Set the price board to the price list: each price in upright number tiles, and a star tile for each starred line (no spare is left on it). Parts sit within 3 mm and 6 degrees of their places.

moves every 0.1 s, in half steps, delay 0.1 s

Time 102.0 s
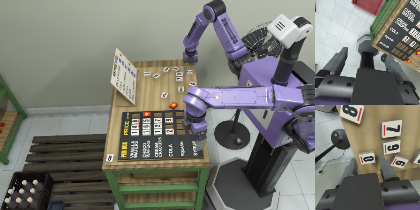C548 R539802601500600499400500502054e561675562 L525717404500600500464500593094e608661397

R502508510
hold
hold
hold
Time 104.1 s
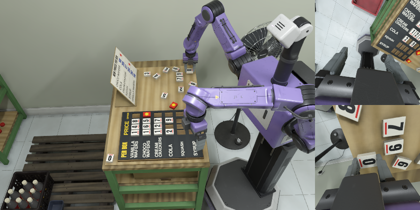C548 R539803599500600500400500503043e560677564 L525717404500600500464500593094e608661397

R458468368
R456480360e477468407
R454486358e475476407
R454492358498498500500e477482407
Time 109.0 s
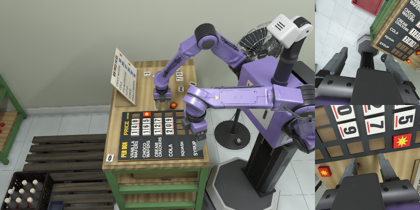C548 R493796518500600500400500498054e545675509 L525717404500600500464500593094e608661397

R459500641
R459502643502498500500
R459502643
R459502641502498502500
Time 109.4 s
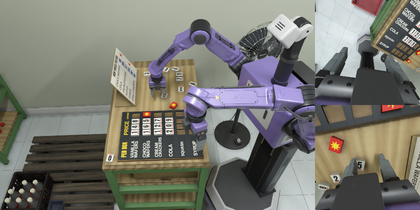C548 R486796540500600499400500497054e540678523 L525717404500600500464500593094e608661397

R459502641
R459502641500498502500e481546577
R459504641
R461506642
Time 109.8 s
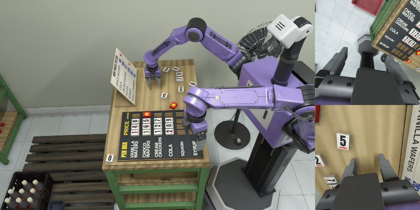C548 R479796563500600499400500496054e537684536 L525717404500600500464500593094e608661397

R459508641
R458510639502498500500
R459516634
R463522623
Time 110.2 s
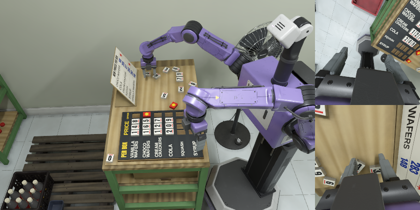C548 R472798586501600499400501495054e534695549 L525717404500600500464500593094e608661397

R472530595
R482532565
R490526533
hold
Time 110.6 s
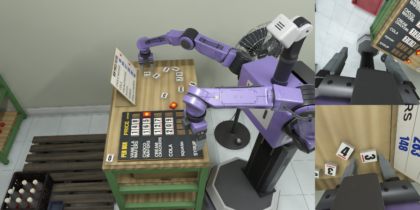C548 R468802601501600500400501494054e532712559 L525717404500600500464500593094e608661397

R498504502500500502500
hold
hold
hold
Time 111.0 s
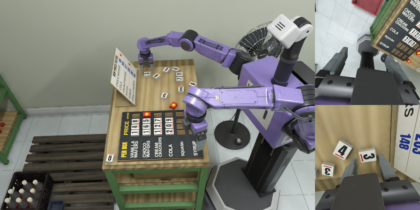C548 R468803602500600500400500494054e532715560 L525717404500600500464500593094e608661397

R498516500
R500530498500498502500
R500538498
R500532500
R500520500
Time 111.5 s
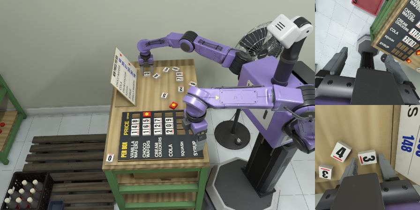C548 R468807602500600500400500494054e532717560 L525717404500600500464500593094e608661397

R500510500
hold
R500500500500500500460
R500500500500500500460
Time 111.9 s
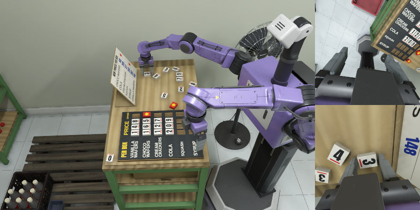C548 R468810602499600500400499493054e532719560 L525717404500600500464500593094e608661397

R500500500500500500460
R500500500500500500490
R502496498500500500490
R501478496500500500490
R506456487
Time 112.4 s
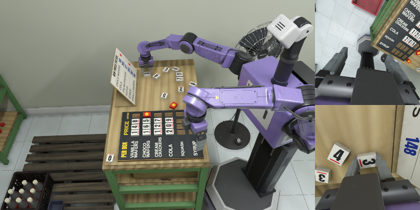C548 R468810602499600500400499493043e532719560 L525717404500600500464500593094e608661397

R517444454e503410473
R534446416e509380451
R547456387e513372434
R556466373500502498500e519382429
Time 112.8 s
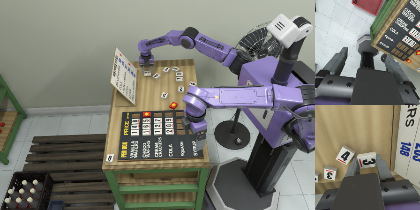C548 R469803596499600500400499493043e532707556 L525717405500600500464500593094e608661397

R561476366e522396424
R561484364500502498500
R561490364500502498500
R560492362
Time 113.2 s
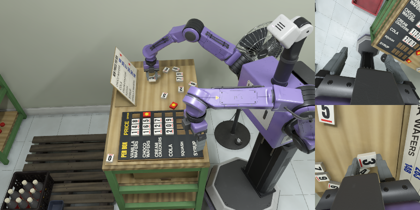C548 R478798575499600500400499494043e536689544 L525717404500600500464500593094e608661397

R560494360
R560494358e528450417
R560496358500502498500e528456415
R558496360e530462415
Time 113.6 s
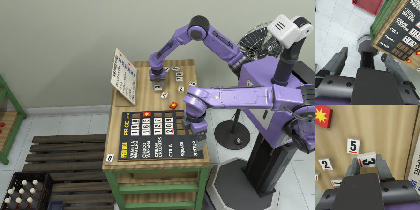C548 R488797553499600500400499495043e540679532 L525717404500600500464500593094e608661397

R558498360e532468416
R558498360498502500500e537472417
R560498360
R558498360
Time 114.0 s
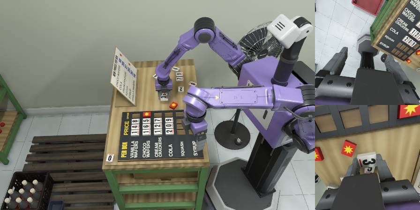C548 R497797530499600501400499496043e545673518 L525717404500600500464500593094e608661397

R558500360
R558502360500502498500
R558504360e546496415
R558506360e549502417
